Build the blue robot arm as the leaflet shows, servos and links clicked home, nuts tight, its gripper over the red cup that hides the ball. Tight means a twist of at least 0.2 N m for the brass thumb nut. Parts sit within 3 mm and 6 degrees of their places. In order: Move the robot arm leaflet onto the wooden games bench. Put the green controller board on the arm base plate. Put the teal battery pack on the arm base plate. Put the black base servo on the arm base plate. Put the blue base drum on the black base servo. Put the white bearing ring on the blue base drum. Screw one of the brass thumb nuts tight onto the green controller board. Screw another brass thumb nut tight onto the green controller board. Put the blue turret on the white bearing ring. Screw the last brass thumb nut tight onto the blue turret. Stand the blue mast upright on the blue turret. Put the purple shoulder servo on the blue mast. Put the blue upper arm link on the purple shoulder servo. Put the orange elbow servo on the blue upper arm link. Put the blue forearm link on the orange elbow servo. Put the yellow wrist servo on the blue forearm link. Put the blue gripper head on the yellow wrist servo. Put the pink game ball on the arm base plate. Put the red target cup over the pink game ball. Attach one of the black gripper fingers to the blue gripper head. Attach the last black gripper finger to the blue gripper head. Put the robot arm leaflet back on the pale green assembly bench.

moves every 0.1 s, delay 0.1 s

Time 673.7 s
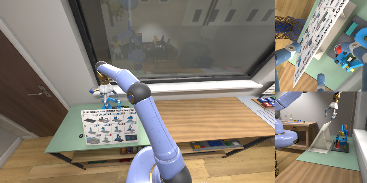C541 R448624363502597476493524597088t500448646i545526647m455526647e501564318

R500485500
R500492500
hold
hold
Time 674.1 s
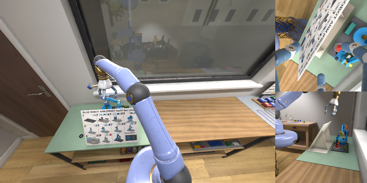C541 R447618363502597476493524597088t500448646i545526647m455526647e500565318

hold
hold
hold
hold
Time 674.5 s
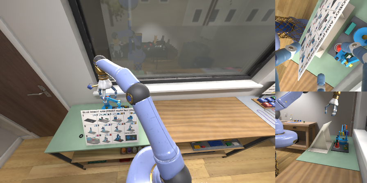C541 R448618363502597476493524597088t500448646i545526647m455526647e500565318

hold
hold
hold
hold
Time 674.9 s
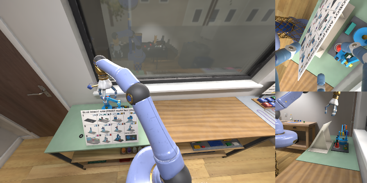C541 R448618363502597476493524597088t500448646i545526647m455526647e500565318

done
